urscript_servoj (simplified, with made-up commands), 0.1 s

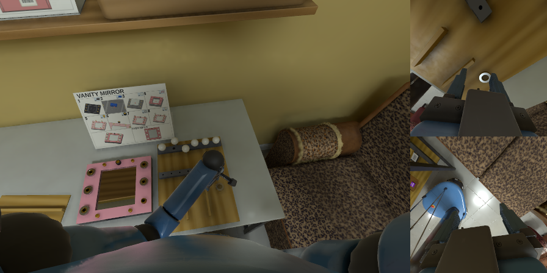R joints 99 -8 117 0 -109 -76, 32 -511 117, 0 0 -100, -40 -92 0, 94. L joints -37 4 96 0 -100 87, 384 -11 71, 0 1 -100, 77 -64 0, 54. Torso joints 772. Base. Camera 100 3 884, 54 3 -84, 5 -100 0
right: servoj([1.7315, -0.1366, 2.0406, -0.0031, -1.9049, -1.3214])
right: rq_move(0)
left: servoj([-0.6444, 0.0630, 1.6807, -0.0062, -1.7448, 1.5252])
left: rq_move(108)
set_torso([0.772])
set_base([0.000, 0.000, 0.0000])

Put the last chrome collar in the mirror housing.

right: servoj([1.7320, -0.1370, 2.0415, -0.0027, -1.9055, -1.3218])
left: servoj([-0.7082, 0.1281, 1.5773, 0.0063, -1.7076, 1.5356])
set_base([0.000, 0.000, -0.0003])
